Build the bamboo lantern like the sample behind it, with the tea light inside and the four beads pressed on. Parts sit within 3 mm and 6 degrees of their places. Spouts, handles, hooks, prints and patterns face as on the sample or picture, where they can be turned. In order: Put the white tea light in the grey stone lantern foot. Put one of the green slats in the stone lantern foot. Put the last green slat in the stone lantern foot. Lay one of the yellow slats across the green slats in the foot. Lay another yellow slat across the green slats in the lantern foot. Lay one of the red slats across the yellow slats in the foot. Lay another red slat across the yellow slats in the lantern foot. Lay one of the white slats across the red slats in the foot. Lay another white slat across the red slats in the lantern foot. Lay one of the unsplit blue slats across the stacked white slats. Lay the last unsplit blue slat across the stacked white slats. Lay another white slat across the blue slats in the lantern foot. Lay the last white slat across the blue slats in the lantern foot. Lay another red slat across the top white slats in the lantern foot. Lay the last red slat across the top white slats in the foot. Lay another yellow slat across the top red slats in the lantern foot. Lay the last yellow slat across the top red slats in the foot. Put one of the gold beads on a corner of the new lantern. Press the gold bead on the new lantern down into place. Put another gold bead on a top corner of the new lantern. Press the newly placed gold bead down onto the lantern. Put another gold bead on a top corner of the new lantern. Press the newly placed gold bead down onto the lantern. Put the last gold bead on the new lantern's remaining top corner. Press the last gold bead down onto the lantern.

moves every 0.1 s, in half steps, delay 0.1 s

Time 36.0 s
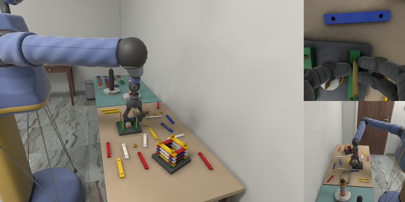C523 R477650511500600500595500532010t500482659i515516660m485515660e480519413

Rt500496500i500504500m500504500
Rt500495500i500505500m500505500
Rt500496500m500505500
Ri500503500
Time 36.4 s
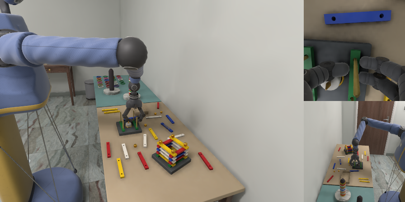C523 R476650510500600500595500532018t500479659i515519660m485519660e480519413

Rt500499500
hold
R498494501
R498476501
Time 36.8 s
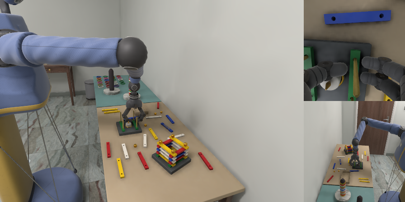C523 R477650510500600500595500532023t500476659i515522660m485522660e480519413

R498450501
R498418501e494454483
R496396505500498500500e491438487
R478406517498484501500
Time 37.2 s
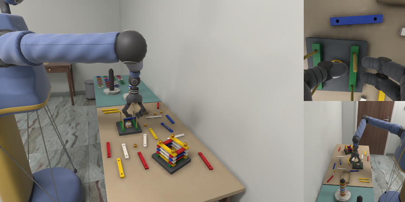C523 R477638510500600500595500532023t500476659i515522660m485522660e479514411

R459436532498468501500
R443472544498454501500
R436498549500448500500
R432516549500448500500e508502564
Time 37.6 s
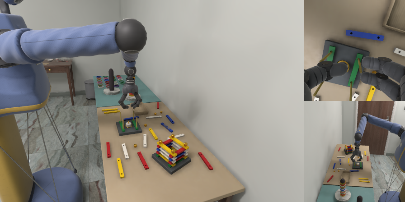C523 R468627518500600500583500556023t500476659i515522660m485522660e479505416

R434522548500448500500e507506569
R435524550500448500500e507514569
R432526549500448500500e506518568
R434526548500450500500e502514573
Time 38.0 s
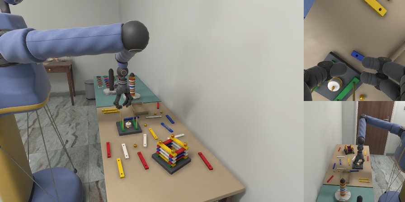C523 R454632528500600500555500583023t500476659i515522660m485522660e481505431

R434526548500448500500e501516571
R435524550500448500500e499518572
R434526548501448502500e497518572
R435526547501450502500e493518574
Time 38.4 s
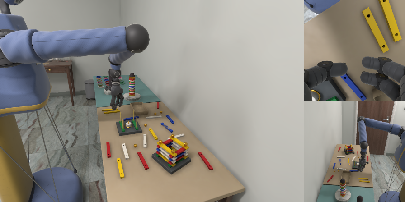C523 R440638539500600499519501598023t500476659i515522660m485522660e481508448

R435526547502450499500e492518572
R436526549502450499500e489520574
R439524545500452500500e488518570
R452516536500462500500e488514555
